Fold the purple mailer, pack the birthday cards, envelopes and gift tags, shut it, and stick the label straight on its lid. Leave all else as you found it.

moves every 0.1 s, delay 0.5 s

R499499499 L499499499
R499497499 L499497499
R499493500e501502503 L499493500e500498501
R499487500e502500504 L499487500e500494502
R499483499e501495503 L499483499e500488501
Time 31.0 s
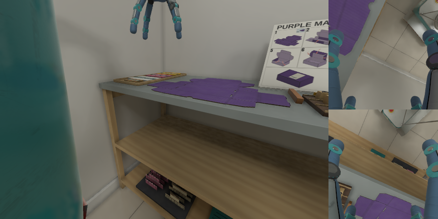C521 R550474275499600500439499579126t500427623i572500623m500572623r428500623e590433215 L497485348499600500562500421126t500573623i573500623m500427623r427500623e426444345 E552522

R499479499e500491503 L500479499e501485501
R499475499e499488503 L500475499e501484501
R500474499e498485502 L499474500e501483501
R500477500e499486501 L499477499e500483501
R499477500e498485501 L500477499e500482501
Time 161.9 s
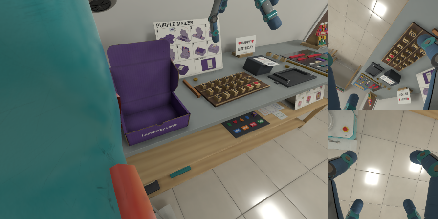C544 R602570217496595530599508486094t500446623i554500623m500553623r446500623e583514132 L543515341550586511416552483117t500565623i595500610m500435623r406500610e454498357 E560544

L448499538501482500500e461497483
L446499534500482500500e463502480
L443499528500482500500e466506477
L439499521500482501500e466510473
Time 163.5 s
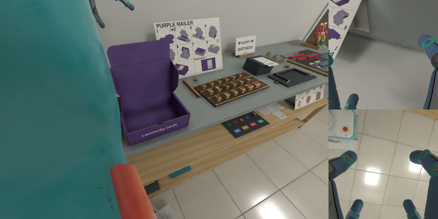C544 R602570217496595529599508486094t500446623i554500623m500553623r446500623e583514132 L448516391512588546479548415117t500565623i595500610m500435623r406500610e392500323 E560544

L441523490489488497500
L442527488488492495500
L443529487488492495500
L444530487488492495500
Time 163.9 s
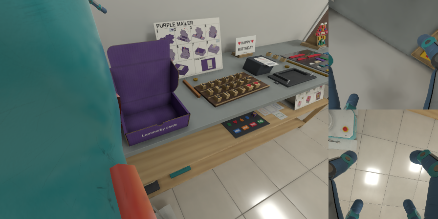C544 R602570217496595530599508486094t500446623i554500623m500553623r446500623e583514132 L420520390495593537515538409117t500565623i595500610m500435623r406500610e387500315 E560544

L446529488489493495500
L455523490491494496500
L467516492493495498500
L483508496
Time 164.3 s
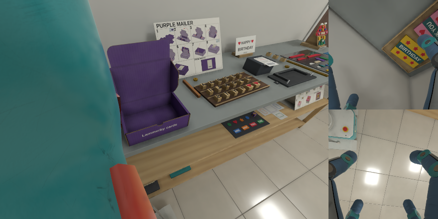C544 R602570217496595530599508486094t500446623i554500623m500553623r446500623e583514132 L394529386493598520536521409117t500565623i595500610m500435623r406500610e384500308 E560544

hold
L500499500500500500500
hold
hold
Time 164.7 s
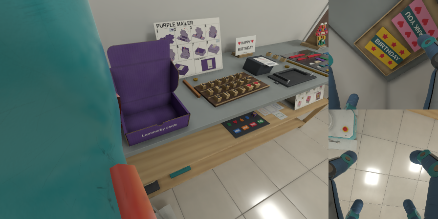C544 R602570217496595530599508486094t500446623i554500623m500553623r446500623e583514132 L371541381499600503547504412117t500565623i595500610m500435623r406500610e383499308 E560544

hold
hold
L501499500
L501499501
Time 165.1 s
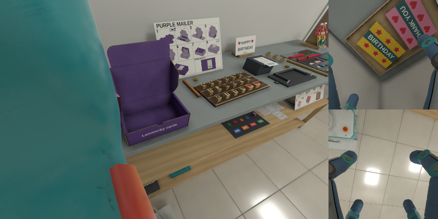C544 R602570217496595530599508486094t500446623i554500623m500553623r446500623e583514132 L367544379500600500549500413117t500565623i595500610m500435623r406500610e383498309 E560544

hold
hold
hold
R500501500 L500501500
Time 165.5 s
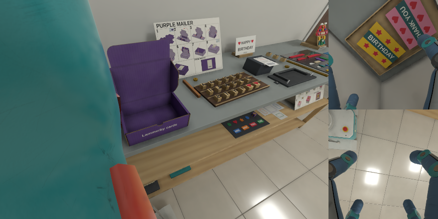C544 R602570217496595530599508486094t500446623i554500623m500553623r446500623e583514132 L367544379500600500549500413117t500565623i595500610m500435623r406500610e383498309 E560544

R500506500e497511501 L500506500e499506499
R500513500e496522501 L500513499e499515499
R499520499e495528501 L500519499e500522500
R499524499e495529501 L500524500e502525500
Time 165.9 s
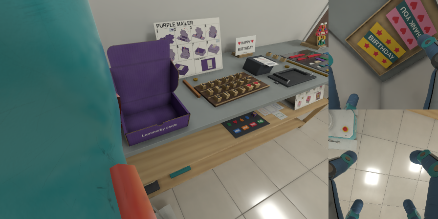C544 R602570217496595530599508486094t500446623i554500623m500553623r446500623e583514132 L367544380500600500549500413117t500565623i595500610m500435623r406500610e384498309 E560544

R500526500e495529502 L500526500e502525501
R500523500e497526502 L500523500e501523500
R500519500e498524501 L500519500e501521500
R500519500e497524501 L500519500e501521500
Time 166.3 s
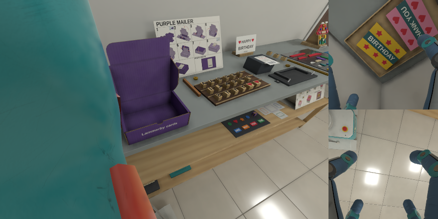C544 R602571217496595530599508486094t500446623i554500623m500553623r446500623e582516133 L367544380500600500549500413117t500565623i595500610m500435623r406500610e383498309 E560544

R500519500e497524501 L500519500e501521500
R500518500e498523501 L499518500e501520500
R500518500e498523501 L499518500e501521500
R500518500e498524501 L500519500e501521500
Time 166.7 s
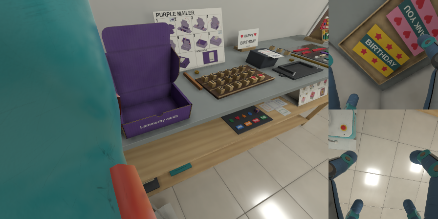C544 R602572217496596529599508486094t500446623i554500623m500553623r446500623e580518133 L367545380500600500549500413117t500565623i595500610m500435623r406500610e384499309 E560544

R500517500e498524501 L500517500e500520500
R500512500e499522500 L500511500e499517500
Re498513501 L500504500
hold
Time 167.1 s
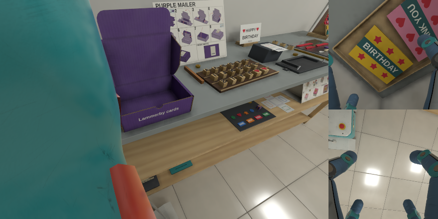C544 R602572217496596529599508486094t500446623i554500623m500553623r446500623e579520134 L367545380500600500549500413117t500565623i595500610m500435623r406500610e384499309 E560544

hold
hold
hold
L490511504
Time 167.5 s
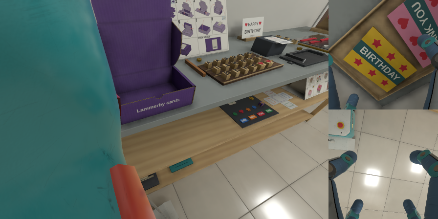C544 R602570217496595529599508486094t500446623i554500623m500553623r446500623e579521134 L367543380500600500549500413117t500565623i595500610m500435623r406500610e384498310 E560544

L481523507
L480529508
L485530507
L490526504
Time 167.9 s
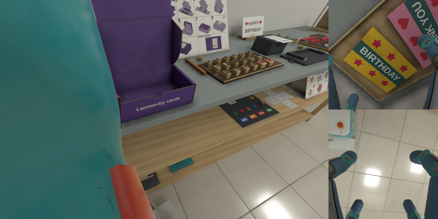C544 R602570217496595529599508486094t500446623i554500623m500553623r446500623e578521134 L367543380500600500549500413117t500565623i595500610m500435623r406500610e384498310 E560544

L495520502
L499515501
L500512500
L500511499
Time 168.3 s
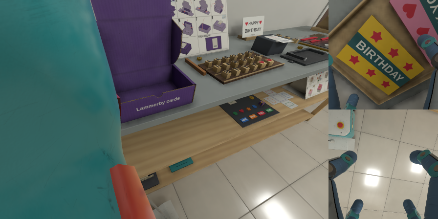C544 R602570217496595529599508486094t500446623i554500623m500553623r446500623e578521134 L361552382500600500549500413117t500565623i595500610m500435623r406500610e387499314 E560544

L500510499
L500506500
hold
hold
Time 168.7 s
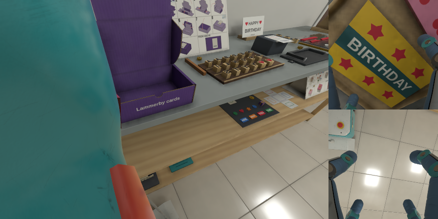C544 R602570217496595529599508486094t500446623i554500623m500553623r446500623e578521134 L359561384500600500549500413117t500565623i595500610m500435623r406500610e390501318 E560544

Lt500495500m500504500r498500498
Lt500494500m500505500
hold
Lm500505500
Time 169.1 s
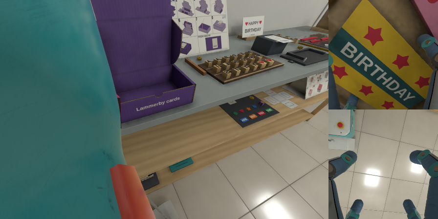C544 R602570217496595529599508486094t500446623i554500623m500553623r446500623e578521134 L359565383500600500549500413117t500565623i595500610m500435623r406500610e391502319 E560544

Lt500498500m500505500
Lm500505500
Lt500497500m500505500
Lt500498501m500505501
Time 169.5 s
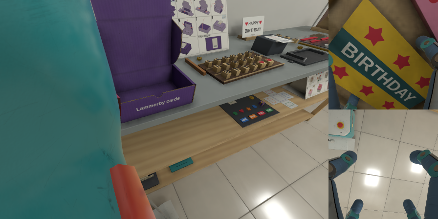C544 R602570217496595529599508486094t500446623i554500623m500553623r446500623e578521134 L359565383500600500549500413110t500561623i595500610m500438623r406500610e391502319 E560544

Lt500491501i499500500m500515501r500500499
Lt500483501i497500503m500526499r503500502
Lt500481500i495500504m500529498r505500504
Lt500479499i495500504m500530497r505500504
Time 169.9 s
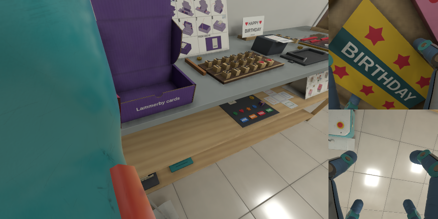C544 R602570217496595529599508486094t500446623i554500623m500553623r446500623e578521134 L359565383500600500549501413103t500559623i595500610m500442623r406500611e391502319 E560544

Li495500504r505500504
Li495500503
Lr504500503
L500497500
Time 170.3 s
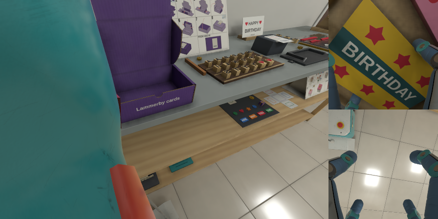C544 R602570217496595529599508486094t500446623i554500623m500553623r446500623e578521134 L359565383500600500549501413100t500558623i592500612m500444623r408500612e391502319 E560544

L499487499i495500503r503500502
L499478499
L500482500i494500503
L500492500
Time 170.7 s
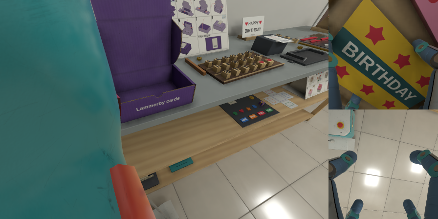C544 R602570217496595529599508486094t500446623i554500623m500553623r446500623e578521134 L359565383499600500549500413099t500557623i587500616m500445623r411500615e391502319 E560544

hold
Li496500502
hold
hold
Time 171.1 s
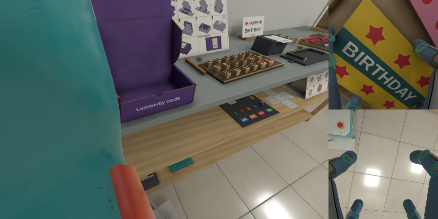C544 R602570217496595529599508486094t500446623i554500623m500553623r446500623e578521134 L359561383500600500549501413099t500557623i582500619m500445623r415500618e390501318 E560544

hold
hold
hold
R500497500 L499497500
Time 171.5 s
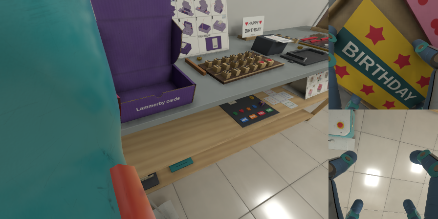C544 R602570217496595529599508486094t500446623i554500623m500553623r446500623e578521134 L359559383500600500549500413099t500557623i580500620m500445623r416500618e389500318 E560544

R500493500e498497500 L499493500e500496500
R500487500e497491501 L500487500e500490499
R500482500e496485501 L500482500e500483499
R500478500e497482501 L500478499e499480499
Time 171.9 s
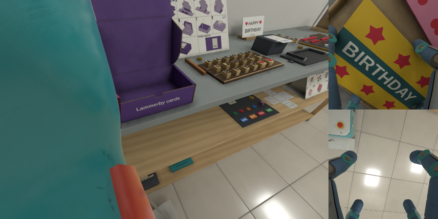C544 R602570217496595529599508486094t500446623i554500623m500553623r446500623e578521134 L359559383500600500549500413099t500557623i580500620m500445623r416500618e389500318 E560544

R500473499e498480501 L500473500e498478499
R500474499e499480500 L500473500e498479499
R500478500e498481501 L500477500e499480499
R500480500e498482501 L500480499e500481500
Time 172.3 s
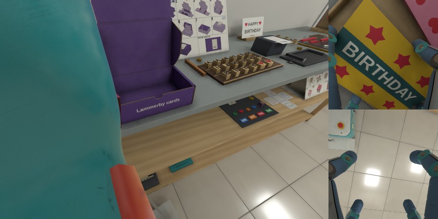C544 R602569217496595529599508486094t500446623i554500623m500553623r446500623e578522134 L358559383500600501549501413099t500557623i580500620m500445623r416500618e389500318 E560544

R500479500e498481501 L500479500e500480500
R499478500e498481501 L500478500e500480500
R499478500e498481501 L499477500e500479500
R500480500e498481500 L499479499e500480500
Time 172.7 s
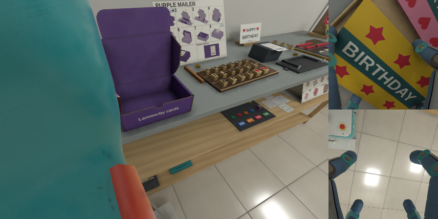C544 R602568217496595529599508486094t500446623i554500623m500553623r446500623e577522135 L359557384500600500549501413099t500557623i580500620m500445623r416500618e389500317 E560544

R500480500e498481500 L500479500e500480500
R500479500e498481500 L500479500e500480500
R500478499e498481500 L500477500e500480500
R500479499e498481500 L500479500e500480499
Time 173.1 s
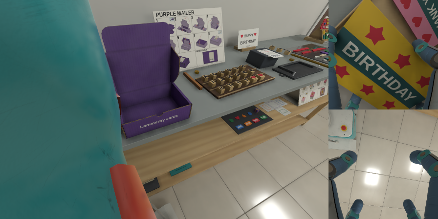C544 R602568217496595529599508486094t500446623i554500623m500553623r446500623e577523135 L359557383500600500549501413099t500557623i580500620m500445623r416500618e389500317 E560544

R500478500e498481501 L500478500e500480499
R500478500e498481501 L500478500e500480500
R500479500e498482501 L500479500e500480500
R500483500e497483501 L500482499e501482500
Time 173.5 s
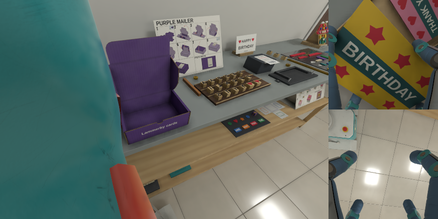C544 R602568217496595530599508486094t500446623i554500623m500553623r446500623e576524135 L359558383500600500549501413099t500557623i580500620m500445623r416500618e389500317 E560544

R500488500e496487502 L500487499e502485501
L500494500
hold
hold
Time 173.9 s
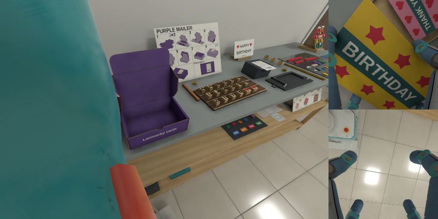C544 R602568217496596529599508486094t500446623i554500623m500553623r446500623e575525136 L359557383500600500549501413099t500557623i580500620m500445623r416500618e389500317 E560544

hold
hold
L519508490500502500500
L539518480500504500500
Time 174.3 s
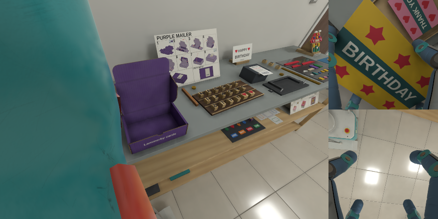C544 R602570217496595530599508486094t500446623i554500623m500553623r446500623e574526136 L359560383500600500549501413099t500557623i580500620m500445623r416500618e389501318 E560544

L547522474500504500500
L547521475500503500500
L547522476500503500500
L547523477500504500500
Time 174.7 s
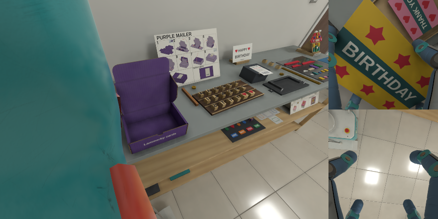C544 R602570217496596529599508486094t500446623i554500623m500553623r446500623e574526136 L359559383500600500549500413099t500557623i580500620m500445623r416500618e389501318 E560544

L547522476500504499500
L546521475500504499500
L543519471500503500500
L540517467500502500500
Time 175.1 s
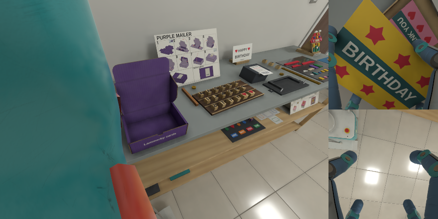C544 R602570217496596529599508486094t500446623i554500623m500553623r446500623e574526136 L377568374499600500545501411099t500557623i580500620m500445623r416500618e390513303 E560544

L535513461
L532510456
L531509453
L530508453
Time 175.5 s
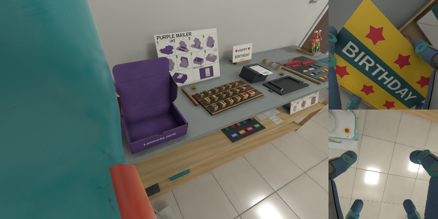C544 R602570217496596529599508486094t500446623i554500623m500553623r446500623e574526136 L397579363499600501539501408099t500557623i580500620m500445623r416500618e394522291 E560544

L530506453498501499500
L531504453496501498500
L532501453495500498500
L532499454494500497500
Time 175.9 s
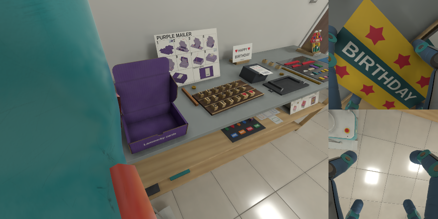C544 R602570217496596529599508486094t500446623i554500623m500553623r446500623e574526136 L413585347499600501538501407099t500557623i580500620m500445623r416500618e399528276 E560544

L534498458493500497500
L537497465493500497500
L543497479
L550496491500500500500e517513506
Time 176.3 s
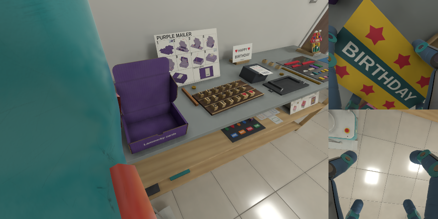C544 R602570217496596529599508486094t500446623i554500623m500553623r446500623e574526136 L426589327500600498537498407099t500557623i580500620m500445623r416500618e404528259 E560544

L553495502503500501500e518518516
L554493509505500502500e526522520
L555492514510500504500e533522519
L554490517516500506500
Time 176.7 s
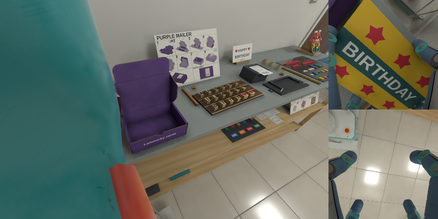C544 R602570217496596529599508486094t500446623i554500623m500553623r446500623e574526136 L441589309504599489537489408099t500557623i580500620m500445623r416500618e411528248 E560544

L552487520520500508500
L548485521521500509500e540515515
L540485520520500508500
L529487516517500507500
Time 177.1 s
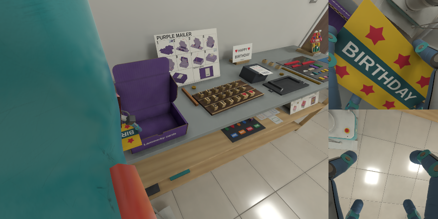C544 R602570217496596529599508486094t500446623i554500623m500553623r446500623e574526136 L463587308503600493537492408099t500557623i580500620m500445623r416500618e421536253 E560544

L515492510511500504500
hold
L499498500
hold
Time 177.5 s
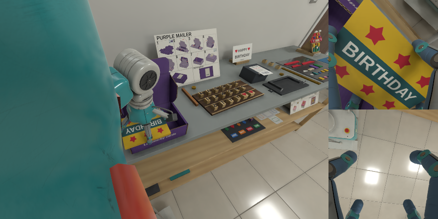C544 R602570217496596529599508486094t500446623i554500623m500553623r446500623e574526136 L485583317492598520537521409099t500557623i580500620m500445623r416500618e437544260 E560544

hold
hold
L494507513499500500500
L488516526498500499500
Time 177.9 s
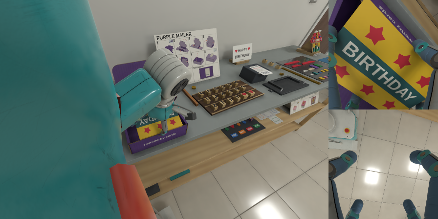C544 R602570217496596529599508486094t500446623i554500623m500553623r446500623e574526136 L494580322485592535535538414099t500557623i580500620m500445623r416500618e443546264 E560544

L486519533498500499500
L488520530497500499500
L492525518493500497500
L497530506490500495500
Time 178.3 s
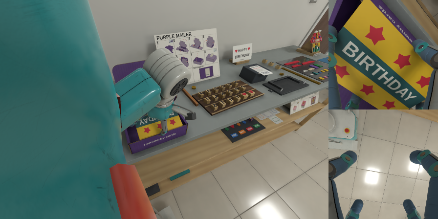C544 R602570217496596529599508486094t500446623i554500623m500553623r446500623e574526136 L493579322486592535535538414099t500557623i580500620m500445623r416500618e443546264 E560544

L499530501489500495500
L499528500490500496500
L499526500490500496500e500501511
L500524500491500496500
